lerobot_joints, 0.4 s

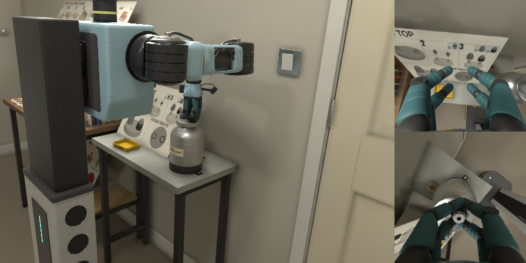R joints 89 1 -97 77 90 -83 -137, 444 76 222, -1 -1 -100, -84 -54 1, 0, tips 21 0 127, 19 6 131, -19 -1 127, -19 -10 133. L joints 77 92 -74 133 -112 70 -40, 455 345 316, 53 5 -85, 9 -100 0, 26, tips 19 21 131, 19 -21 131, -19 -21 131, -19 21 131. Torso joints 742. Base. Camera -413 -844 588, 66 68 -32, 73 -68 4
{"right_j1.pos": 88.6, "right_j2.pos": 0.8, "right_j3.pos": -96.8, "right_j4.pos": 77.0, "right_j5.pos": 90.3, "right_j6.pos": -83.3, "right_j7.pos": -136.7, "right_grip.pos": 0, "right_thumb_x.pos": 20.6, "right_thumb_y.pos": 0.0, "right_thumb_z.pos": 126.5, "right_index_x.pos": 18.6, "right_index_y.pos": 6.2, "right_index_z.pos": 131.0, "right_middle_x.pos": -18.6, "right_middle_y.pos": -1.5, "right_middle_z.pos": 127.3, "right_ring_x.pos": -18.6, "right_ring_y.pos": -9.6, "right_ring_z.pos": 132.8, "left_j1.pos": 77.3, "left_j2.pos": 92.0, "left_j3.pos": -74.4, "left_j4.pos": 133.2, "left_j5.pos": -112.0, "left_j6.pos": 70.1, "left_j7.pos": -39.8, "left_grip.pos": 23, "left_thumb_x.pos": 18.6, "left_thumb_y.pos": 20.9, "left_thumb_z.pos": 131.2, "left_index_x.pos": 18.6, "left_index_y.pos": -21.0, "left_index_z.pos": 131.1, "left_middle_x.pos": -18.6, "left_middle_y.pos": -21.0, "left_middle_z.pos": 131.1, "left_ring_x.pos": -18.6, "left_ring_y.pos": 21.0, "left_ring_z.pos": 131.1, "t1.pos": 741.9, "forward.pos": 0.0, "left.pos": 0.0, "turn_left.pos": 0.0}

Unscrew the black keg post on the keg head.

{"right_j1.pos": 88.6, "right_j2.pos": 1.2, "right_j3.pos": -96.6, "right_j4.pos": 77.6, "right_j5.pos": 89.9, "right_j6.pos": -83.1, "right_j7.pos": -146.8, "right_grip.pos": 19, "right_thumb_x.pos": 18.5, "right_thumb_y.pos": -19.5, "right_thumb_z.pos": 132.0, "right_index_x.pos": 18.6, "right_index_y.pos": 18.9, "right_index_z.pos": 131.7, "right_middle_x.pos": -18.6, "right_middle_y.pos": 20.2, "right_middle_z.pos": 131.7, "right_ring_x.pos": -18.6, "right_ring_y.pos": -17.8, "right_ring_z.pos": 131.3, "left_j1.pos": 77.3, "left_j2.pos": 92.0, "left_j3.pos": -74.4, "left_j4.pos": 133.2, "left_j5.pos": -111.9, "left_j6.pos": 70.1, "left_j7.pos": -39.8, "left_grip.pos": 23, "left_thumb_x.pos": 18.6, "left_thumb_y.pos": 20.5, "left_thumb_z.pos": 131.3, "left_index_x.pos": 18.6, "left_index_y.pos": -20.9, "left_index_z.pos": 131.4, "left_middle_x.pos": -18.6, "left_middle_y.pos": -20.9, "left_middle_z.pos": 131.4, "left_ring_x.pos": -18.6, "left_ring_y.pos": 20.9, "left_ring_z.pos": 131.4, "t1.pos": 741.8, "forward.pos": 0.0, "left.pos": 0.0, "turn_left.pos": 0.0}
